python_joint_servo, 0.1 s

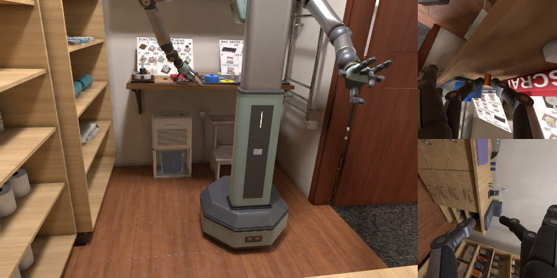R joints -42 24 -126 63 -4 -14 -58, -695 -149 1045, -92 25 -30, -32 -6 95, 44, tips 0 -31 145, 23 102 129, 0 30 147, -23 102 129. L joints 53 75 -115 102 6 8 -38, 412 306 883, 43 -56 -71, 79 61 -1, 10, tips 0 15 145, 23 -91 138, 0 -13 147, -23 -91 138. Torso joints 914. Base. Camera -1508 470 1220, 92 -14 -37, -14 -99 4
right.servo_j([-0.728, 0.425, -2.192, 1.104, -0.066, -0.248, -1.017])
right.gripper.move(0.044)
right.move_thumb(0.000, -0.031, 0.145)
right.move_index(0.023, 0.102, 0.129)
right.move_middle(0.000, 0.030, 0.147)
right.move_ring(-0.023, 0.102, 0.129)
left.servo_j([0.922, 1.304, -2.008, 1.776, 0.103, 0.142, -0.656])
left.gripper.move(0.010)
left.move_thumb(0.000, 0.015, 0.145)
left.move_index(0.023, -0.091, 0.138)
left.move_middle(0.000, -0.013, 0.147)
left.move_ring(-0.023, -0.091, 0.138)
torso.move(0.914)
base.move(0.000, 0.000, 0.000)

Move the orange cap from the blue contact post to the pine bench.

right.move_thumb(0.000, -0.032, 0.145)
right.move_index(0.023, 0.102, 0.130)
right.move_middle(0.000, 0.030, 0.146)
right.move_ring(-0.023, 0.102, 0.130)
left.gripper.move(0.015)
left.move_thumb(0.000, 0.018, 0.145)
left.move_index(0.023, -0.090, 0.139)
left.move_middle(0.000, -0.016, 0.147)
